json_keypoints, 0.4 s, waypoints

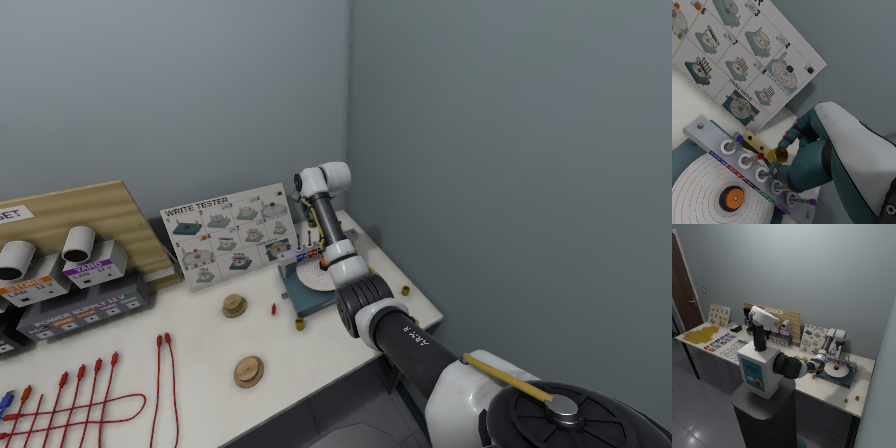R 664 -255 252, 0 0 -100, 98 18 0, 8, tips 15 30 124, 16 62 125, 7 45 63, -10 42 56, -22 41 51. Base. Camera 73 -43 736, 70 -35 -62, -45 -89 0
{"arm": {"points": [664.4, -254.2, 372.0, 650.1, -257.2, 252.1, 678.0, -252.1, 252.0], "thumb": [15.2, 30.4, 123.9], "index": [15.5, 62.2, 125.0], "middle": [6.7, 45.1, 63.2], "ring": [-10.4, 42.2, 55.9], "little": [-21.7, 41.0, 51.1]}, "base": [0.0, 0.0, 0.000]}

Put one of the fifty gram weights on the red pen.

{"arm": {"points": [660.9, -243.3, 363.3, 650.6, -245.5, 243.4, 670.3, -242.0, 243.3], "thumb": [16.1, 40.8, 121.2], "index": [17.3, 52.6, 122.1], "middle": [6.7, 45.2, 63.2], "ring": [-10.6, 42.4, 55.5], "little": [-21.2, 41.0, 51.2]}, "base": [0.0, -0.1, 0.000]}
